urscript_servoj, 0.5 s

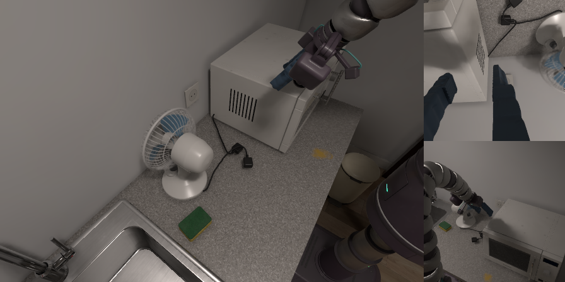R joints -15 4 -3 30 -14 8 26, 568 92 358, 50 -6 -86, -3 100 -8, 70. Torso joints 390. Camera 398 653 737, 39 -53 -76, -81 -59 0
servoj([-0.2631, 0.0635, -0.0583, 0.5166, -0.2406, 0.1355, 0.4600])
rq_move(100)
set_torso([0.390])

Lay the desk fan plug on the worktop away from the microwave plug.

servoj([-0.4448, 0.1249, -0.2616, 0.5857, -0.0446, -0.0332, 0.7267])
